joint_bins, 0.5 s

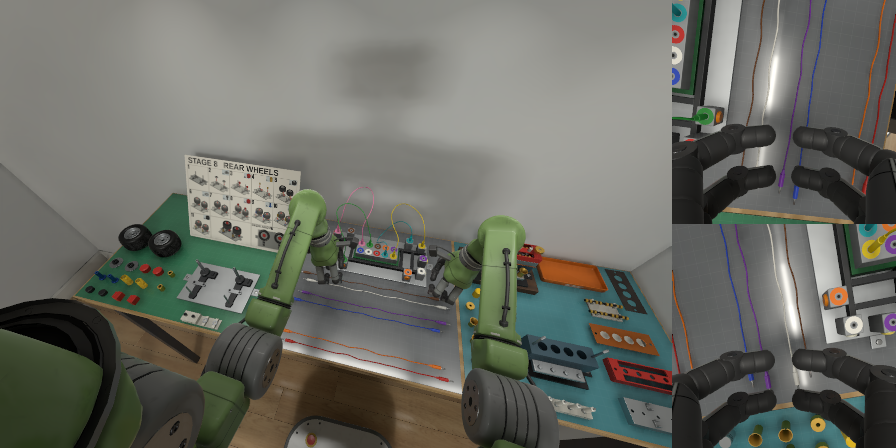R joints 6 -14 79 42 64 -135 59, 512 -183 979, 1 23 -97, 98 -18 -3, 12, tips 18 -14 130, 18 14 131, -18 14 131, -18 -14 130. L joints -5 -15 74 51 69 -140 70, 495 100 983, -2 -24 -97, -99 -10 4, 12, tips 18 14 130, 18 -14 130, -18 -14 130, -18 14 131. Torso joints 791. Base. Camera 110 16 1636, 65 14 -75, 21 -98 0

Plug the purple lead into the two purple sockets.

104 127 99 132 82 131 106 25 128 128 128 128 128 128 128 128 128 128 128 128 122 145 87 123 81 130 92 24 128 128 128 128 128 128 128 128 128 128 128 128 128 128 128 128
